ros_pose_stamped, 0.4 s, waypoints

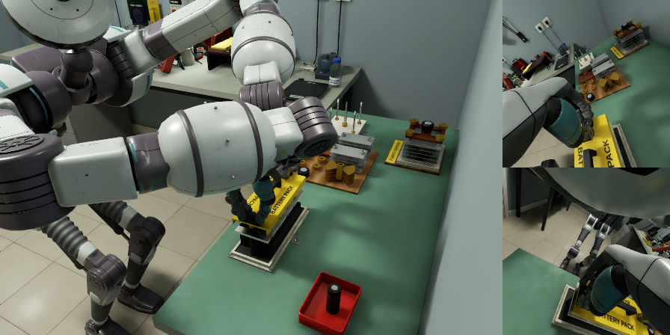R 726 -112 137, 0 0 -100, -99 13 0, 18, tips 21 38 153, 34 76 154, 9 77 154. L 730 79 138, 0 0 -100, 14 -99 0, 16, tips 21 -39 153, 35 -76 155, 9 -76 154. Base. Camera 1040 -680 674, -40 74 -54, 89 45 -5
right_pose: {position: {x: 0.7258, y: -0.1120, z: 0.1375}, orientation: {x: 0.661, y: -0.750, z: 0.002, w: 0.001}}
right_gripper: {position: 0.0179}
right_thumb: {thumb_x: 0.0210, thumb_y: 0.0382, thumb_z: 0.1526}
right_index: {index_x: 0.0337, index_y: 0.0759, index_z: 0.1544}
right_middle: {middle_x: 0.0092, middle_y: 0.0772, middle_z: 0.1543}
left_pose: {position: {x: 0.7303, y: 0.0786, z: 0.1378}, orientation: {x: -0.997, y: -0.072, z: 0.000, w: 0.001}}
left_gripper: {position: 0.0165}
left_thumb: {thumb_x: 0.0214, thumb_y: -0.0390, thumb_z: 0.1528}
left_index: {index_x: 0.0347, index_y: -0.0757, index_z: 0.1552}
left_middle: {middle_x: 0.0088, middle_y: -0.0761, middle_z: 0.1540}
base: {forward: 0.0000, left: 0.0000, turn_left: 0.000}

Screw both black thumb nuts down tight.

right_pose: {position: {x: 0.7247, y: -0.1125, z: 0.1370}, orientation: {x: 0.371, y: -0.928, z: 0.001, w: 0.000}}
right_gripper: {position: 0.0012}
right_thumb: {thumb_x: 0.0225, thumb_y: 0.0462, thumb_z: 0.1506}
right_index: {index_x: 0.0335, index_y: 0.0723, index_z: 0.1532}
right_middle: {middle_x: 0.0088, middle_y: 0.0715, middle_z: 0.1528}
left_pose: {position: {x: 0.7291, y: 0.0788, z: 0.1376}, orientation: {x: -0.964, y: 0.265, z: 0.001, w: 0.003}}
left_gripper: {position: 0.0019}
left_thumb: {thumb_x: 0.0226, thumb_y: -0.0476, thumb_z: 0.1510}
left_index: {index_x: 0.0331, index_y: -0.0691, index_z: 0.1532}
left_middle: {middle_x: 0.0087, middle_y: -0.0725, middle_z: 0.1525}
base: {forward: 0.0001, left: 0.0002, turn_left: 0.000}
